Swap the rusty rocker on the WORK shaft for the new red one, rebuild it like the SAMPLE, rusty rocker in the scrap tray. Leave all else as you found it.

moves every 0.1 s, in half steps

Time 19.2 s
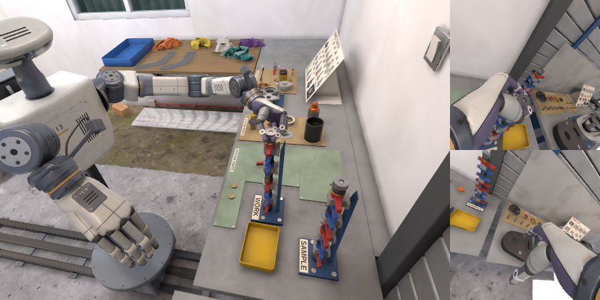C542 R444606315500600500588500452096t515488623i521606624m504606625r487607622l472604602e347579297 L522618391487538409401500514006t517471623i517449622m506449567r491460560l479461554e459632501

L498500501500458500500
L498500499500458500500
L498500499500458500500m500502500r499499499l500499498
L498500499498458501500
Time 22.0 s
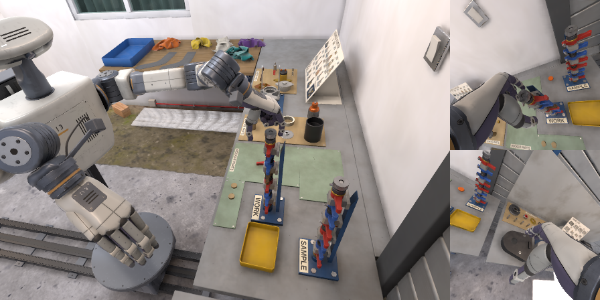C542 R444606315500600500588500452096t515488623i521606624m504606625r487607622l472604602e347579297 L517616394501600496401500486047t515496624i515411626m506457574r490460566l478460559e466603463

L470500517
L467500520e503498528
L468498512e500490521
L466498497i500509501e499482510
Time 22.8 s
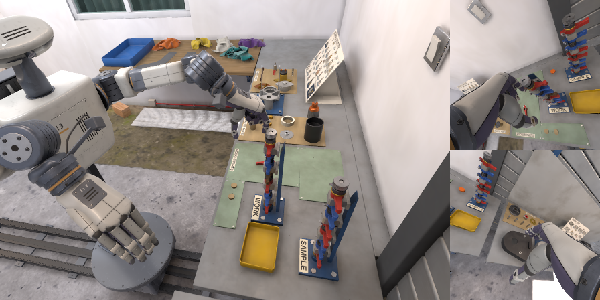C542 R443606316500600500588500452096t515488623i521606624m504606625r487607622l472604602e347579297 L507615395500600500401500485044t515496624i513416625m506457574r490460566l478460559e466597466

L518504457i504501501
L529504477i503496501
L532502497i501494500
L528498512i499494499
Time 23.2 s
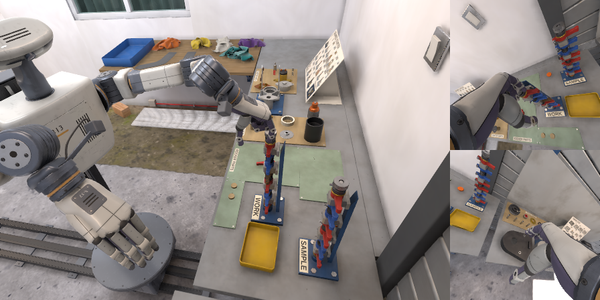C542 R444607314500600500588500452096t515488623i521606624m504606625r487607622l472604602e346579297 L511616389499600500401499487043t515496624i518418626m506457574r490460566l478460559e465596461

L522498519i498492499
L517500528i498491499
L509500536i497493499
L494498538i497496500
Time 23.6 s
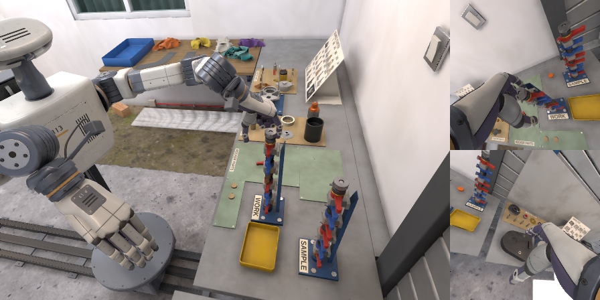C542 R444607314500600500588500452096t515488623i521606624m504606625r487607622l472604602e347579297 L515616393500600500401500488049t515496624i518407625m506457574r490460566l478460559e466597464

L479498530i496501500
L471498515i497504500
L469498498i498506500
L471498486i500507501
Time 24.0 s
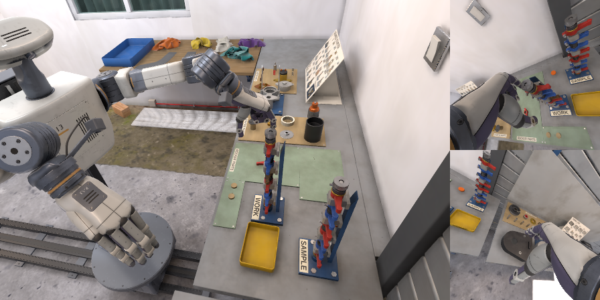C542 R444606315500600500588500452096t515488623i521606624m504606625r487607622l472604602e347579297 L510615397500600500401500486050t515496624i512404624m506457574r490460566l478460559e466598469

L476500475i502509502
L483498464i503511502
L492500454i504512502
L506502450i504510502e496488470
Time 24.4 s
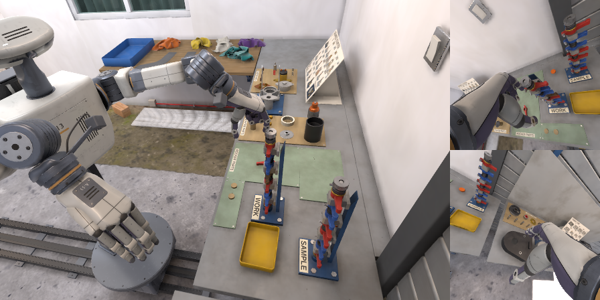C542 R443605317500600499588500452096t515488623i521606624m504606625r487607622l472604602e347579297 L507615395500600500401500483044t515496624i512416625m506457574r490460566l478460559e466597465

L523504455i504501501
L535504481i503496500
L534504505i501495499
L525498522i499495499
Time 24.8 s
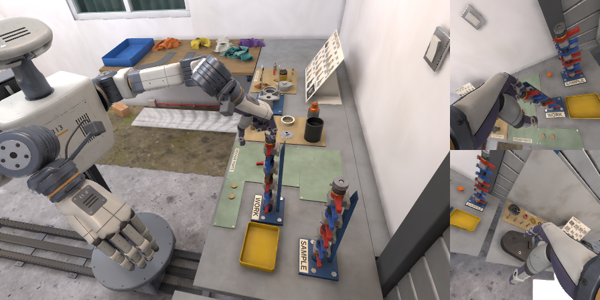C542 R444607314500600500588500452096t515488623i521606624m504606625r487607622l472604602e346579297 L512616389499600500401499487043t515496624i517418626m506457574r490460566l478460559e465596461

L518496526i498492499
L508498531i498493499
L498498537i497496500
L484498535i496500500
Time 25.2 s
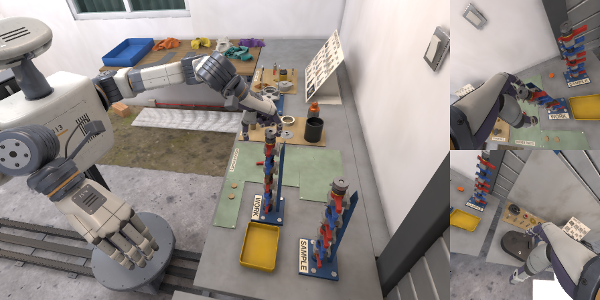C542 R444607314500600500588500452096t515488623i521606624m504606625r487607622l472604602e346579297 L514615394500600500401500487050t515496624i518405625m506457574r490460566l478460559e466597465

L473498524i496504500
L468498503i497506500
L470500489i499507501
L475500477i501507501
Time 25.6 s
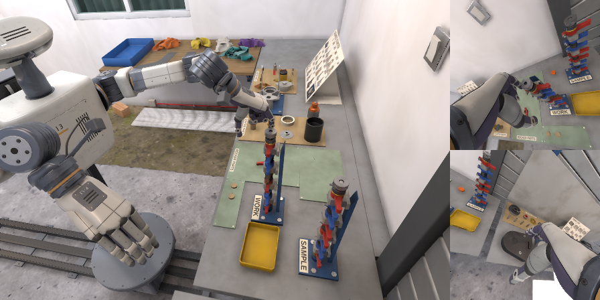C542 R444606315500600500588500452096t515488623i521606624m504606625r487607622l472604602e347579297 L509615397500600500401500486050t515496624i511405624m506457574r490460566l478460559e466597469

L480498467i503509502
L491498458i503511502
L503500451i504509501
L521504454i504501500
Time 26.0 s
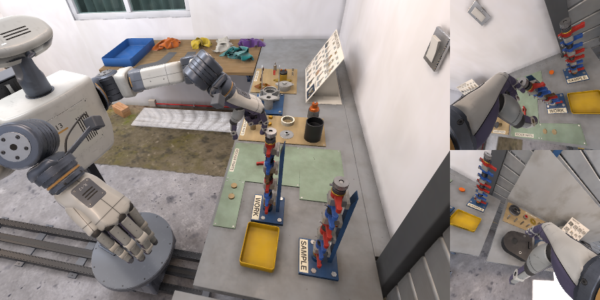C542 R443606316500600500588500452096t515488623i521606624m504606625r487607622l472604602e346579297 L507614392500600499401500485043t515496624i513419626m506457574r490460566l478460559e466597463

L532506476i503496500
L532502503i502495500
L526498518i500495500
L518496524i498493500
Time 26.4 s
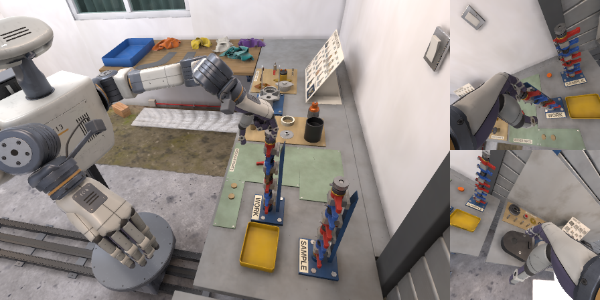C542 R444606315500600500588500452096t515488623i521606624m504606625r487607622l472604602e346579297 L513615389499600500401499487043t515496624i519417626m506457574r490460566l478460559e465597461

L517498530i498492499e502494523
L520498526i497495499
L521498520i497499499
L512498508i497501500
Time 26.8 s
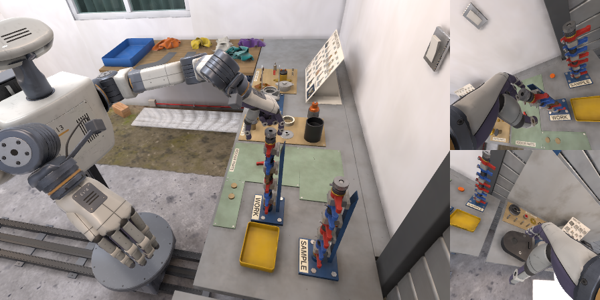C542 R444606315500600500588500452096t515488623i521606624m504606625r487607622l472604602e347579297 L517615394499600500401499487048t515496624i516408625m506457574r490460566l478460559e465596464

Li499502500
hold
hold
L485502510
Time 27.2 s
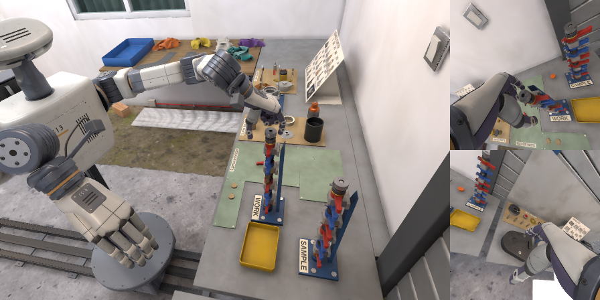C542 R444606315500600500588500452096t515488623i521606624m504606625r487607622l472604602e347579297 L517615394500600500401500487047t515496624i515410625m506457574r490460566l478460559e465596464

L468502518
L462500516
L464500509i500503501
L468500495i500508501
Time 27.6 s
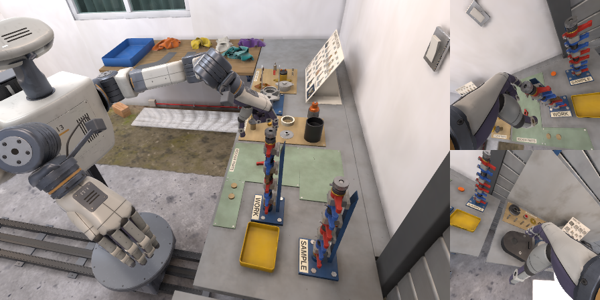C542 R444606315500600500588500452096t515488623i521606624m504606625r487607622l472604602e347579297 L511615397500600500401500486051t515496624i514403624m506457574r490460566l478460559e466597469

L469498483i501510501
L477498471i503512502
L486498461i505512502
L501500452i505510502
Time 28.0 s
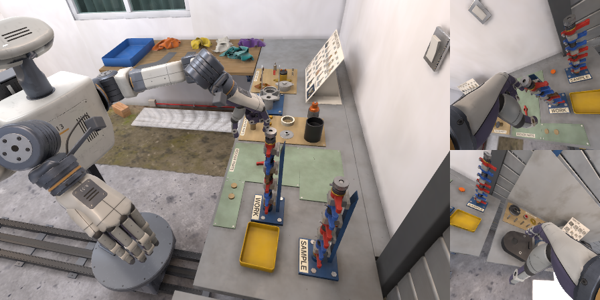C542 R443606316500600500588500452096t515488623i521606624m504606625r487607622l472604602e347579297 L507614395500600499401500484044t515496624i512415625m506457574r490460566l478460559e466597466

L517504455i505502501
L530504475i503497500
L532502497i501495500
L528498512i499494499
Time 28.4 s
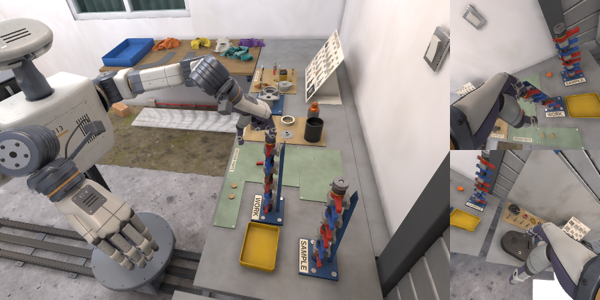C542 R444607314500600500588500452096t515488623i521606624m504606625r487607622l472604602e346579297 L512615389499600500401499487044t515496624i518417626m506457574r490460566l478460559e465596461

L519498520i498493499
L515500527i498492499
L509500536i495493499
L494500538e503498534
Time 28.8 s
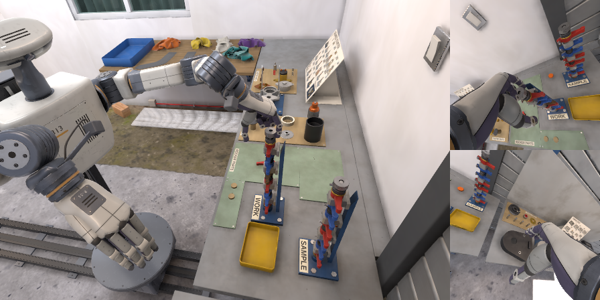C542 R444607314500600500588500452096t515488623i521606624m504606625r487607622l472604602e346579297 L515615392500600500401500488049t515496624i518407625m506457574r490460566l478460559e466597464

L481498532
L471496515i498504500
L469498498i499505500
L471500484i500506501
